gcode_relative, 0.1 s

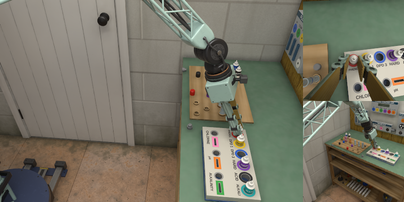R 1126 116 67, 41 -10 -90, -24 -97 0, 27. Camera 887 -667 821, -9 76 -64, 99 11 0

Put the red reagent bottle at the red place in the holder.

G91 G1 X0.0 Y0.0 Z0.0 A0.0 B0.0 C0.0 S36.8
